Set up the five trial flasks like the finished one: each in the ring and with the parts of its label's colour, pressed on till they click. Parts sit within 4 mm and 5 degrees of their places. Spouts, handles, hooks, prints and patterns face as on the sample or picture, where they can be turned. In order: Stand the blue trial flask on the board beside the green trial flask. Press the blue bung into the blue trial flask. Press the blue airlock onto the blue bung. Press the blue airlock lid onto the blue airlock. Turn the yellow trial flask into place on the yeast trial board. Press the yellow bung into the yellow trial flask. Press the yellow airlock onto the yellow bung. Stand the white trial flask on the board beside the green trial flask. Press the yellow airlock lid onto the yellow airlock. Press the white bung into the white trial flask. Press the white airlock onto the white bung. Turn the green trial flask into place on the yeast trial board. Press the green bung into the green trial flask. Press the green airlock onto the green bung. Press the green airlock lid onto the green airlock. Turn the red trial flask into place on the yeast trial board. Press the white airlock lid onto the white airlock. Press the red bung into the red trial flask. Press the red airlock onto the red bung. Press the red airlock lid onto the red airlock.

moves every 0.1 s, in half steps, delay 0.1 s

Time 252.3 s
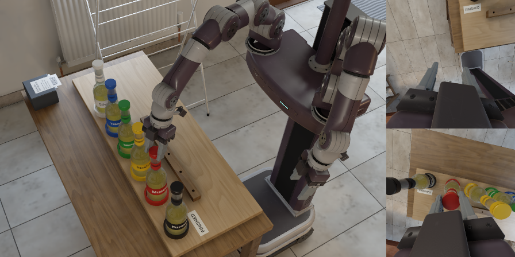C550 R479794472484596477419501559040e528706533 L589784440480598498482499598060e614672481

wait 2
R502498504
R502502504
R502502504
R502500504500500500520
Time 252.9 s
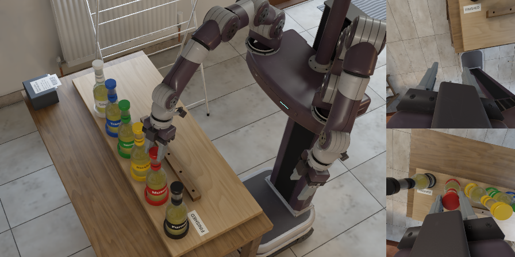C550 R479795472484596477419501559040e527706533 L589784440480598498482499598060e614672481

hold
hold
hold
hold
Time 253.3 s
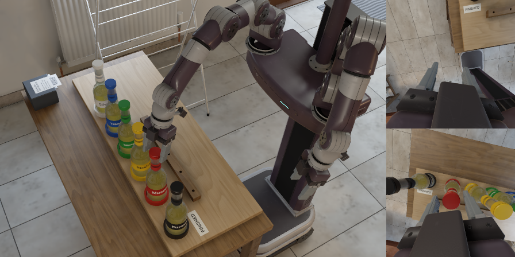C550 R479794472484596477419501559060e527706533 L589784440480598498482499598060e614672481

hold
hold
hold
R501484505
R503470511501502498500
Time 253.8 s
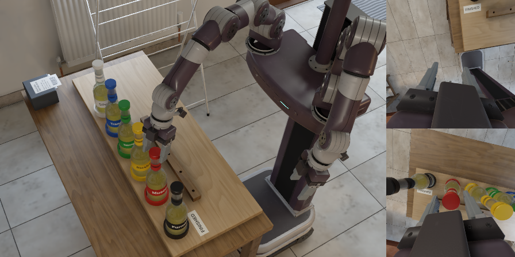C550 R479795472484596478419501559060e527706533 L589784440480598498482499598060e614672481

R507456535504504498500
R513448564506506494500
R516454589507508492500
R518468605509508494500
